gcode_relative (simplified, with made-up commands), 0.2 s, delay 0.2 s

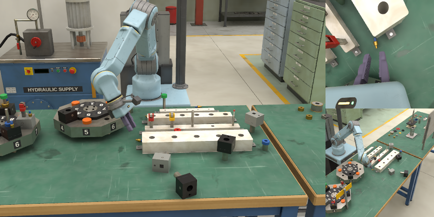R 610 -63 61, 19 45 -87, 94 -35 3, 21. Base. Camera 1801 0 655, -92 4 -40, 5 100 0

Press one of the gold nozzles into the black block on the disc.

G91 G1 X0.3 Y0.5 Z-0.9
